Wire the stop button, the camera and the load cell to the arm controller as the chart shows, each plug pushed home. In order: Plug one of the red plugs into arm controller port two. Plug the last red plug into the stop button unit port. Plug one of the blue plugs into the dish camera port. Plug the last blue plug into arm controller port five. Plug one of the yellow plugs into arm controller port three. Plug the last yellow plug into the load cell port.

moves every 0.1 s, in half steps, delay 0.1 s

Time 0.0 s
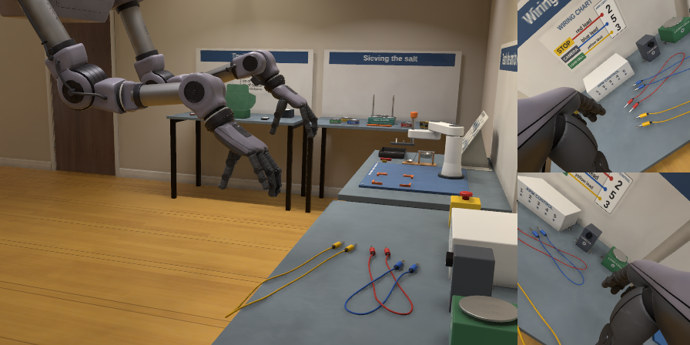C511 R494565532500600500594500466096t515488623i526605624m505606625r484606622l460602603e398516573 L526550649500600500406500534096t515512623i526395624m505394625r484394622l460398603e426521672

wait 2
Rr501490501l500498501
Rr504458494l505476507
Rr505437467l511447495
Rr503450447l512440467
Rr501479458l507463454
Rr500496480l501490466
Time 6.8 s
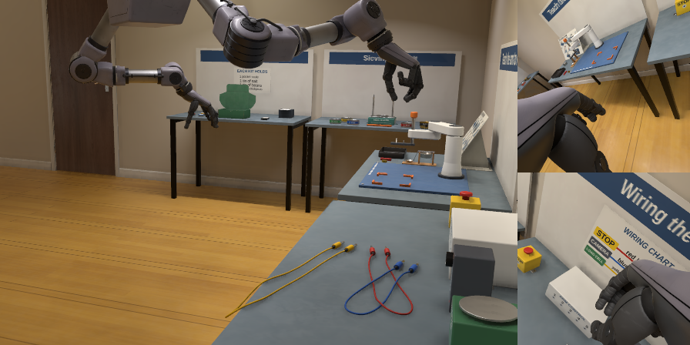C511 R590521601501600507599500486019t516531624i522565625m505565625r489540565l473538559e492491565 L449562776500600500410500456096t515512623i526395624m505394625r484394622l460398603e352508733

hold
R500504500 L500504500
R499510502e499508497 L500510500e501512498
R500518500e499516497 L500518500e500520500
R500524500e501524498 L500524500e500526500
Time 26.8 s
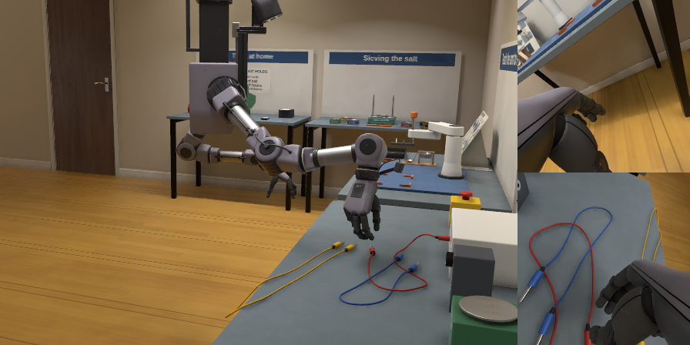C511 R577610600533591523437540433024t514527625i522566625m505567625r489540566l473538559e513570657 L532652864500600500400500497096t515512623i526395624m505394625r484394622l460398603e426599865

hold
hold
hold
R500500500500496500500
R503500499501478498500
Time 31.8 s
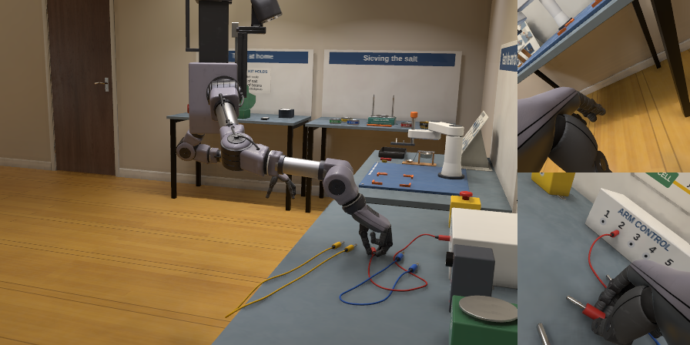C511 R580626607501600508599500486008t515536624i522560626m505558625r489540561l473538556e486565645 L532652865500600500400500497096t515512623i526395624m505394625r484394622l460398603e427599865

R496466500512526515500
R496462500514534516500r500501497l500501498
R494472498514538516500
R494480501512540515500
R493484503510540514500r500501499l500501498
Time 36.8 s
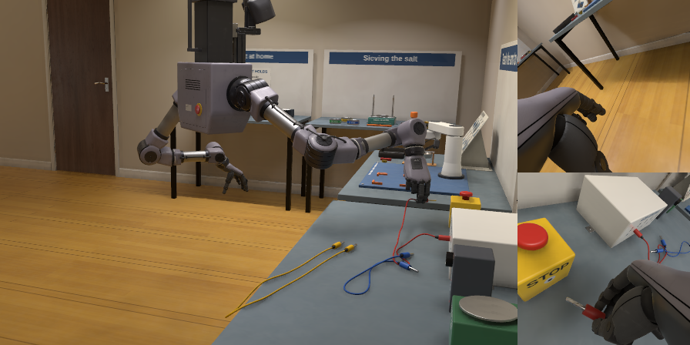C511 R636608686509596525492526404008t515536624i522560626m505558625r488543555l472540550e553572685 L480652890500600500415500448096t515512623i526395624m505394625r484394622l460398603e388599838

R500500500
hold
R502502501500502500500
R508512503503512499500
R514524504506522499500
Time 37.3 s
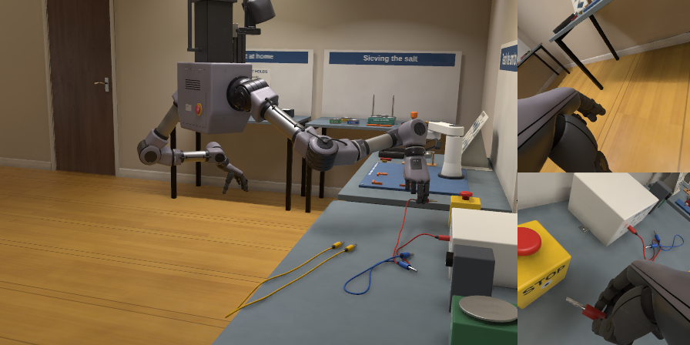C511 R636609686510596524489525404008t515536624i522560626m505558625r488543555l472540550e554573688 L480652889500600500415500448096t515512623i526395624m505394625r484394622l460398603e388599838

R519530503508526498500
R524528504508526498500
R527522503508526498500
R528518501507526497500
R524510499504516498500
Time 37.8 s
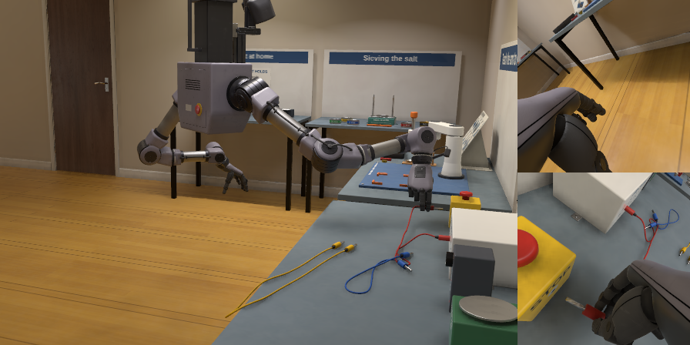C511 R642616687518594529467533412008t515536624i522560626m505558625r488543555l472540550e561575700 L480652889500600500415500448096t515512623i526395624m505394625r484394622l460398603e388599838

R519502496
R516500494
R515500495
R508500498
R503500499
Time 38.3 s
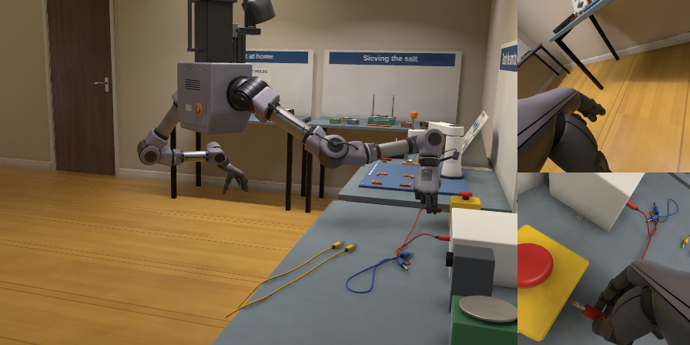C511 R647616686520594529463534414008t515536624i522560626m505558625r488543555l472540550e566573706 L480652889500600500415500448096t515512623i526395624m505394625r484394622l460398603e388599838

hold
hold
hold
R504498500
R508498498
R511498498
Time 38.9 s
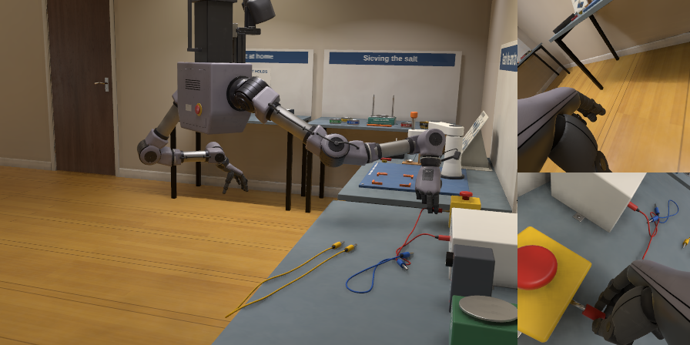C511 R648616686520594529463534414008t515536624i522560626m505558625r488543555l472540550e567573707 L480652889500600500415500448096t515512623i526395624m505394625r484394622l460398603e388599838

R512496496
R512496496
R515494495499500497500
R517494496
R515494495
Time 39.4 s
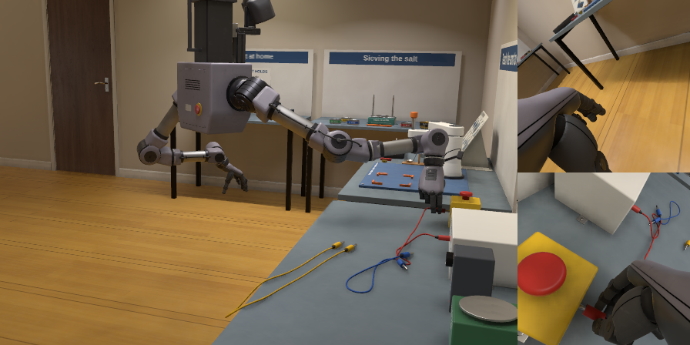C511 R650616685520594529463535414008t514537624i522560626m505558625r488543555l472540550e570570710 L479652890500600500415500448096t515512623i526395624m505394625r484394622l460398603e388599838

R517492496499500497500
R519492496
R523492494
R526492493
R526492493
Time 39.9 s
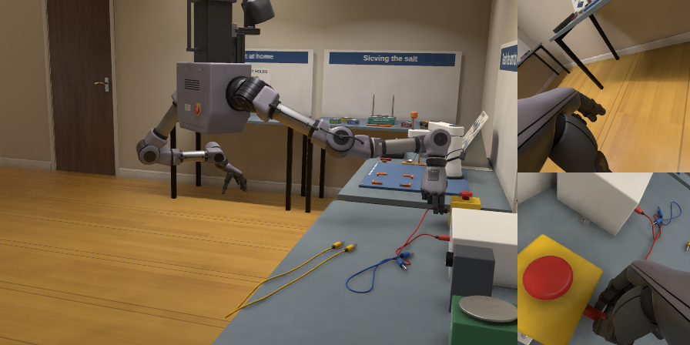C511 R653616684520594529463535414008t514537624i522560626m505558625r488543555l472540550e574565714 L479652890500600500415500448096t515512623i526395624m505394625r484394622l460398603e388599838

R523492494
hold
R517490496
R517490496499498494500
hold
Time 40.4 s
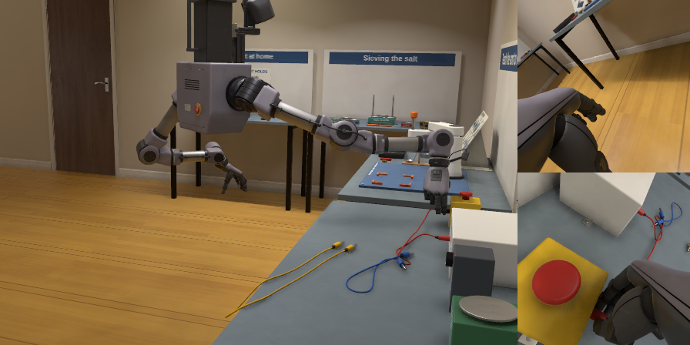C511 R654616684519594529463534414008t513537624i522560626m505558625r488543555l472540550e575562716 L478652890500600500415500448096t515512623i526395624m505394625r484394622l460398603e388599838

hold
R508494498498500499500t503518494i499490497m500492497
R503498499500500500500t502508498i500495499m500496499
R500500500t499500500i500500499m500500499
Rt500499500i500501500m500501500
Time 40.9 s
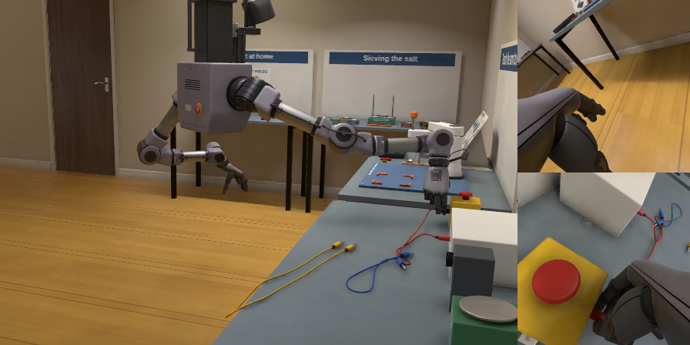C511 R653616684519594529463534414009t513535624i522561626m505559625r488543555l472540550e574565714 L480652889500600500415500448096t515512623i526395624m505394625r484394622l460398603e388599838

R500500500
Rt500500499i500501500m500501500
Rt500498500i500501500m500502500
Rt500494500i501505500m500506500r500499502l500499501
Rt501493500m500508500r500499505l500499504
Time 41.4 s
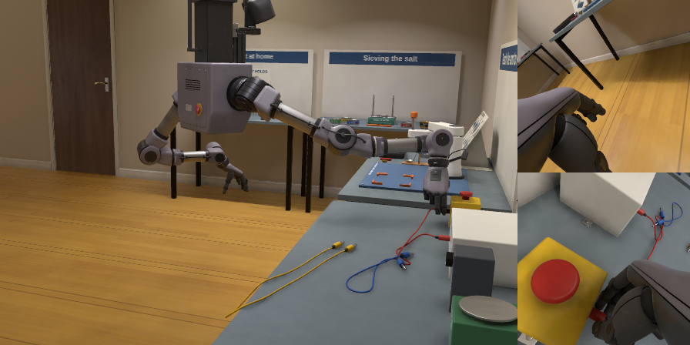C511 R653616684520594529463535414016t513532624i522564626m505562625r488542556l472540551e573565714 L480652890500600500415500448096t515512623i526395624m505394625r484394622l460398603e388599838

Rt501495500i500503500m500505500r500498507l501497505
Rt501498500m500501500r500498506l501498506
Rr500499505l500499505
Rt501500500i500499499
Rr500500502
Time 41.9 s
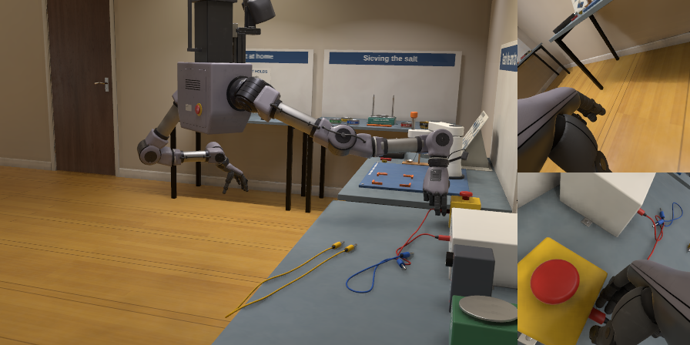C511 R653616684520594529463535414024t515528624i522566625m505566625r489540565l473538559e573565714 L480652890500600500415500448096t515512623i526395624m505394625r484394622l460398603e388599838

Rl500500501
Rr500500501
R494492498
R483480496
R477472502499496502500
R475472517497492501500
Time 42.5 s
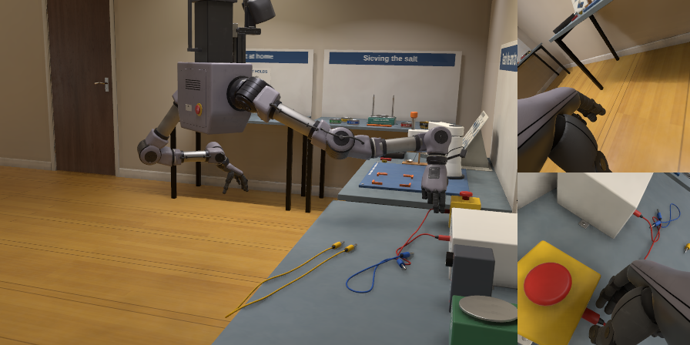C511 R650613683519594529464534413024t515528624i522566625m505566625r489540566l473537559e570569709 L480652889500600500415500448096t515512623i526395624m505394625r484394622l460398603e388599838

R477476535496482500500
R479482551491470499500
R483488563488460500500
R489492569487456499500
R494494572487454499500
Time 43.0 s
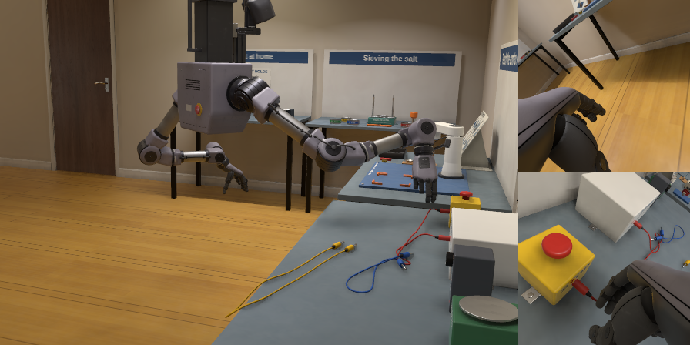C511 R645608697513596524491525404024t515528624i522566625m505566625r489540566l473537559e562578705 L480652889500600500415500448096t515512623i526395624m505394625r484394622l460398603e388599838

R496498573487454499500
R496500557489464498500
R499502528496482500500
hold
hold
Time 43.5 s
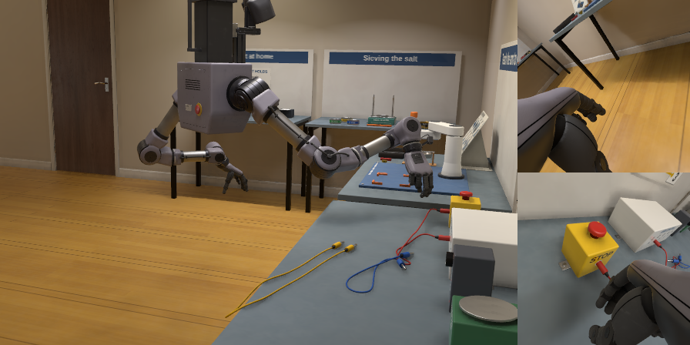C511 R644608708508598519516518403024t515528624i522566625m505566625r489540566l473537559e560584710 L480652890500600500415500448096t515512623i526395624m505394625r484394622l460398603e388599838

hold
hold
hold
R502500501
hold
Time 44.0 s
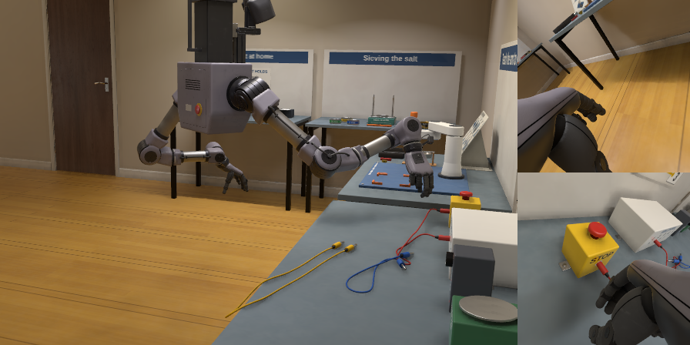C511 R645608708508598519516518403024t515528624i522566625m505566625r489540566l473537559e560584710 L480652889500600500415500448096t515512623i526395624m505394625r484394622l460398603e388599838

hold
hold
hold
B497498500
B492494500
B486489500
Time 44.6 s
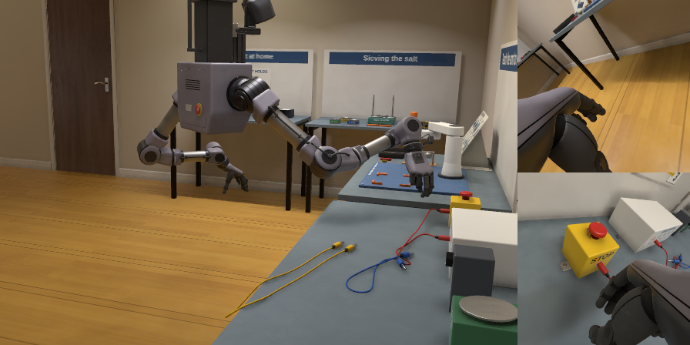C511 R644608708508598520516518403024t515528624i522566625m505566625r489540566l473537559e559584709 L479652889500600500415500448096t515512623i526395624m505394625r484394622l460398603e387599836

B480484500
B474479501
B468475501
B464472501
B460469501
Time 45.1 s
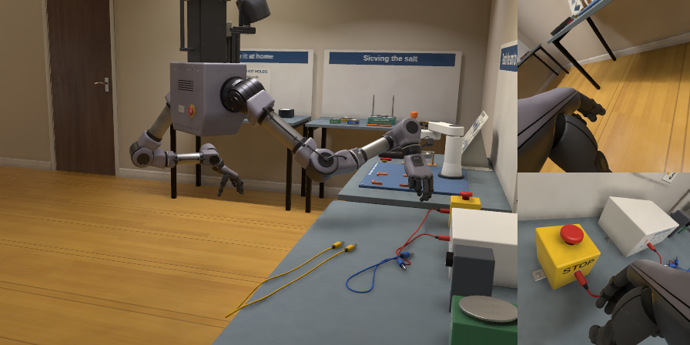C511 R638608690508598519516518403024t515528624i522566625m505566625r489540566l473537559e553584692 L472652870500600500415500448096t515512623i526395624m505394625r484394622l460398603e380599818

B456466501
B452463501
B449461501
B446458501
B446457501
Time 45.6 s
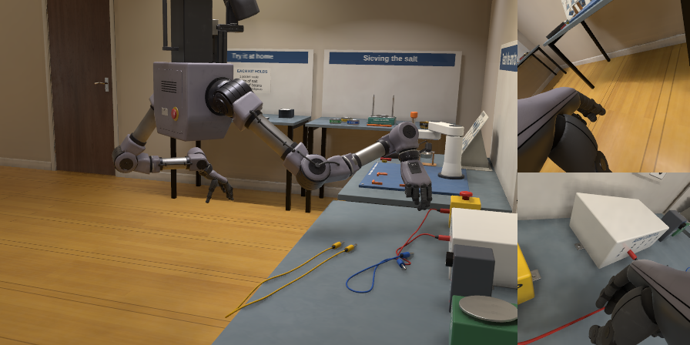C511 R626608659508598519516518403024t515528624i522566625m505566625r489540566l473537559e542584661 L460652839500600500415500447096t515512623i526395624m505394625r484394622l460398603e369599787

B444456501
B444457501
B444456501
B444456502
B445457502
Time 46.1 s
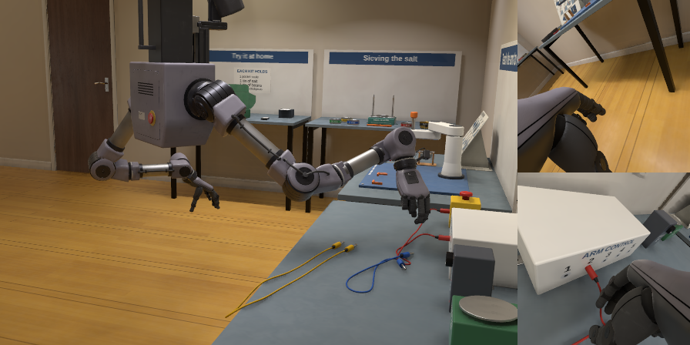C511 R614608623508598520517518403024t515528624i522566625m505566625r489540566l473537559e529584624 L447652802500600500415500447096t515512623i526395624m505394625r484394622l460398603e355599750

B448460501
B450462501
B454464501
B457466501
B461470501
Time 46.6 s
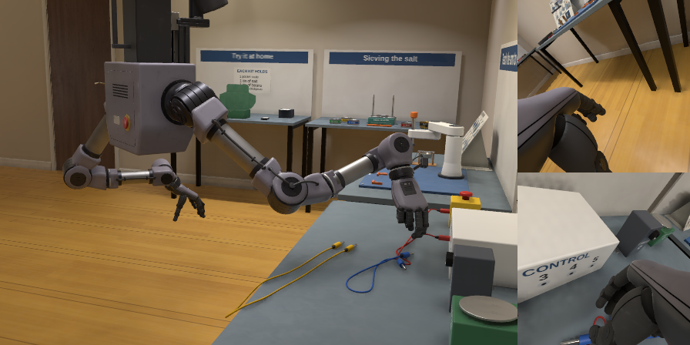C511 R603608592508598519517518403024t515528624i522566625m505566625r489540566l473537559e518584593 L435652770500600500415500447096t515512623i526395624m505394625r484394622l460398603e344599718

B466474501
B470477501
B476481500
B481485500
B487490500
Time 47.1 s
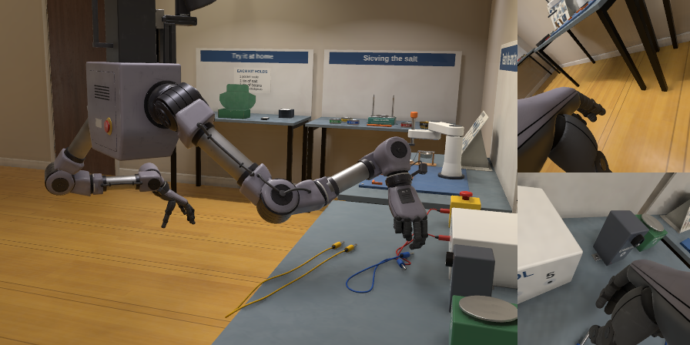C511 R596608574508598519518518403024t515528624i522566625m505566625r489540566l473537559e512584575 L428652752500600500415500447096t515512623i526395624m505394625r484394622l460398603e337599699

B493494500
hold
hold
hold
hold
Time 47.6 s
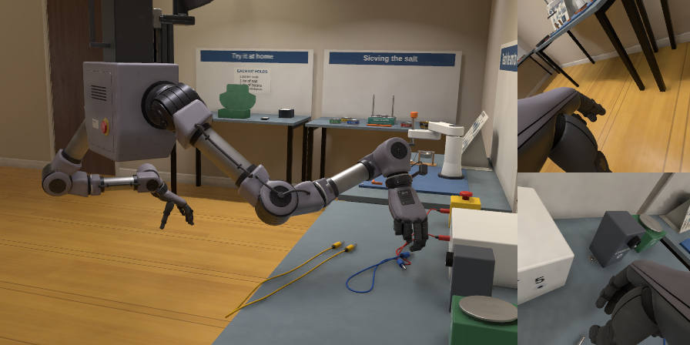C511 R596608573508598520518518403024t515528624i522566625m505566625r489540566l473537559e511584573 L428652751500600500415500447096t515512623i526395624m505394625r484394622l460398603e337599697

hold
hold
hold
R499500531496486500500
R499502561492470497500
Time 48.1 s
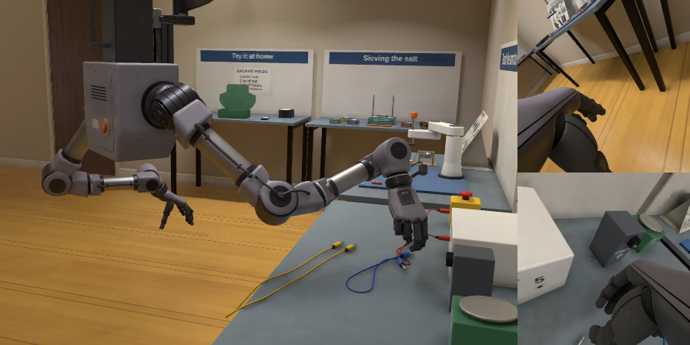C511 R596608574507598519521517404024t515528624i522566625m505566625r489540566l473537559e511585574 L428652750500600500415500447096t515512623i526395624m505394625r484394622l460398603e337599697

R501504569488462497500
R500506559488458497500
R501506550488458497500
R500506548488458497500
R499512549489458495500
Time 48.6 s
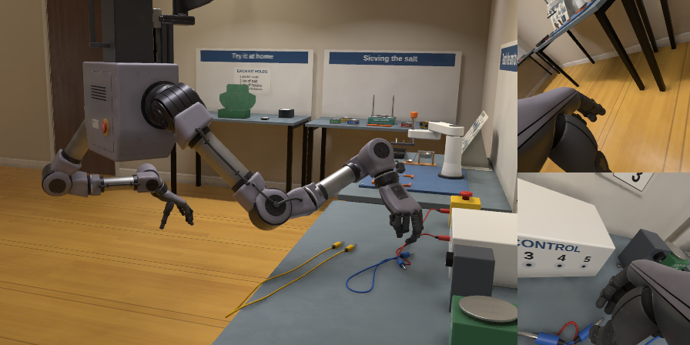C511 R596609590504599509557505418024t515528624i522566625m505566625r489540566l473537559e507592584 L428652750500600500415500447096t515512623i526395624m505394625r484394622l460398603e337599697

R500516545491462496500
R500510526494478498500
R501502510
hold
R501500498500500500500
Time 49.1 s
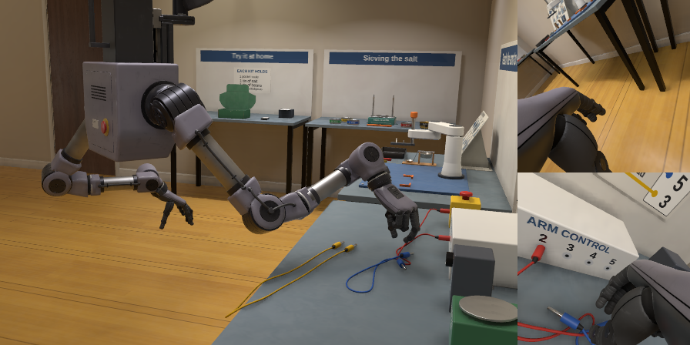C511 R596611596505600505571500429024t515528624i522566625m505566625r489540566l473537559e504595587 L428652750500600500415500447096t515512623i526395624m505394625r484394622l460398603e337599697

hold
R501502503498500499500
R515508517494502494500
R530516534491502492500
R537522543488502490500
R537528543486504489500
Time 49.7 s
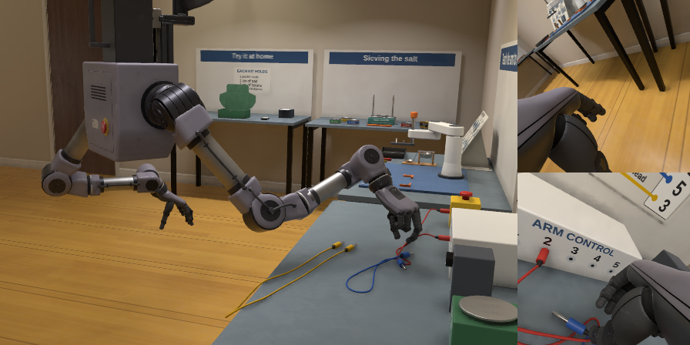C511 R600613601509600500570494429024t515528624i522566625m505566625r489540566l473537559e505595597 L428652750500600500415500447096t515512623i526395624m505394625r484394622l460398603e337599697

R530536534486504489500
R523540527486504489500
R514540516
R502534504497500498500
R489520491
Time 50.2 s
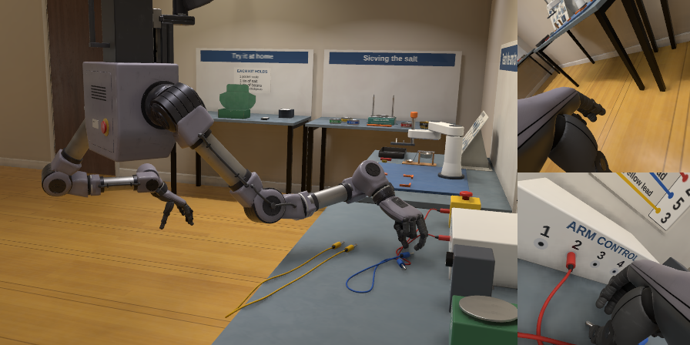C511 R607623608516598489567481428024t515528624i522566625m505566625r489540566l473537559e505595607 L428652751500600500415500447096t515512623i526395624m505394625r484394622l460398603e337599697

R480508480
R474502474
R476500478503500502500
R489504484516500515500
R499506490527500525500
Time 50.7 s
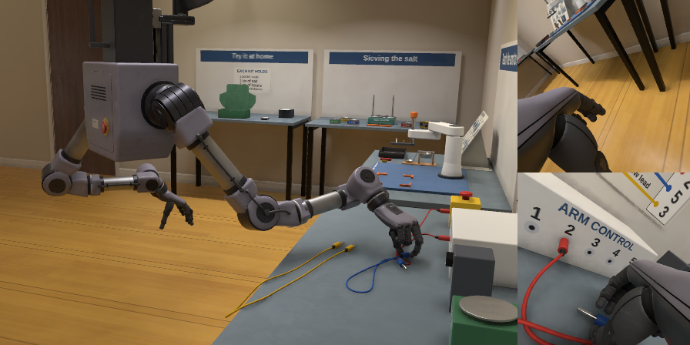C511 R601625603515599491568484428023t516528624i522566625m505566625r489540566l473537559e502598600 L427652750500600500415500447096t515512623i526395624m505394625r484394622l460398603e337599697

R496502488520500520500
R485500483t499499500
R477502480t499499500
R479502484
R493502493t498499500
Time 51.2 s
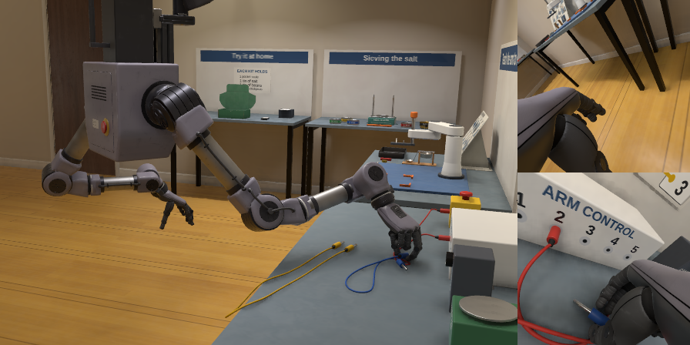C511 R598625599504600503569500427023t516528624i522566625m505566625r489540566l473537559e502598593 L428652751500600500415500447096t515512623i526395624m505394625r484394622l460398603e337599697

R505502503t498500500m500499500
R506502506t499504500i500497500m500496500
R502504504
Rt501504500i500496500m500496500
Rt500504500i500496500m500496500
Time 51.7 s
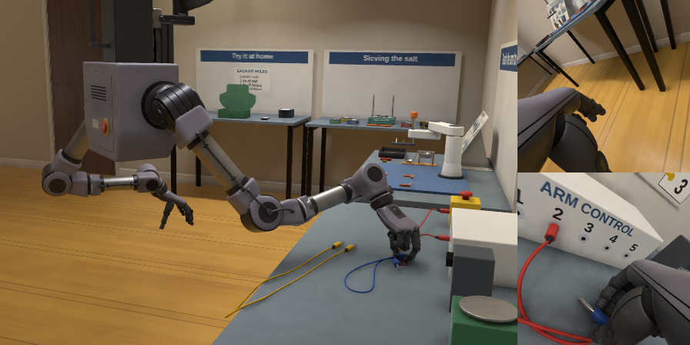C511 R599626600503600503569500427017t515531624i522563625m505562625r489540566l473537559e503597594 L428652750500600500415500447096t515512623i526395624m505394625r484394622l460398603e337599697

Rt500504500m500496500
Rt500502500i500496500m500496500
Rt500499500i500501500m500495500
Rt500504499i500498499m500499499
Rt501513496i500494498m500496497r500500498l500500498
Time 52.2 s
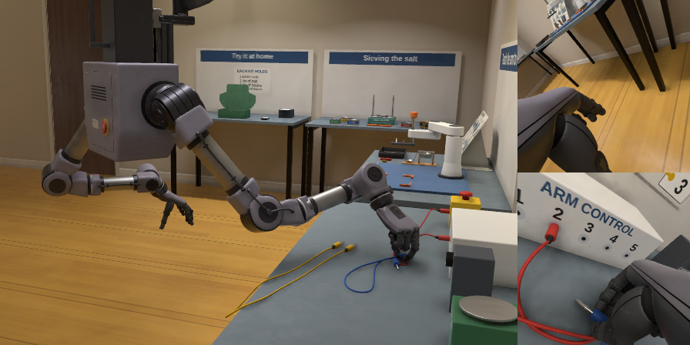C511 R599626600504600503569500427013t515531625i522561625m505557626r489540566l473537559e503597594 L428652750500600500415500447096t515512623i526395624m505394625r484394622l460398603e337599697

Rt502520493i499491497m500493496r500500497
Rt502521493i499490497m500491496r500500497l500500497
Rr500500497
R502500501r500500497l500500498
R509500508r500500497l500500498
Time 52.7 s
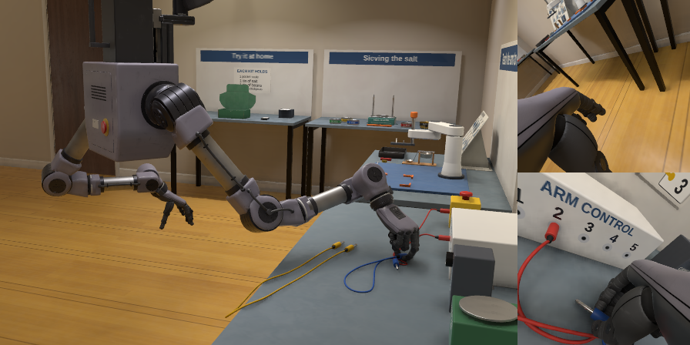C511 R599626600504600503569500427010t515534624i522560625m505558625r489540562l473537556e503597594 L428652750500600500415500447096t515512623i526395624m505394625r484394622l460398603e337599697

R518498516r500500497l500500498
R521498519
R518500516r500501498l500501498
R509502508t502513496i500494498m500495498r500500501l500501500
Rt501502499i500501500m500502500r500500505l500500503
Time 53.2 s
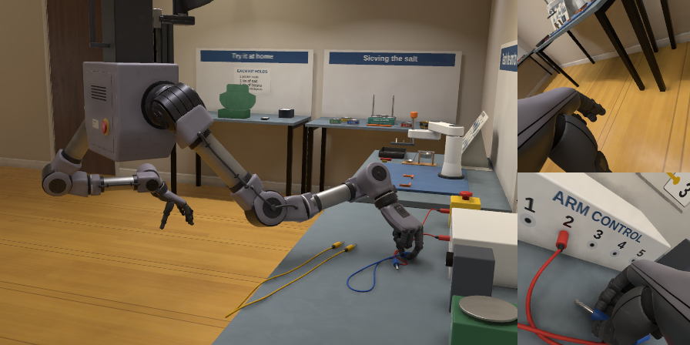C511 R603626603503600503569500427010t514535624i522560625m505558625r488541558l473538553e506595600 L428652751500600500415500447096t515512623i526395624m505394625r484394622l460398603e337599697

R500500500t501494500i501505500m500507500r500499506l500499505
Rt501493500i501506500m500508500r500500506l500499505
Rt500493500i500505500m500507500l500500503
Rt500497500i500502500
hold
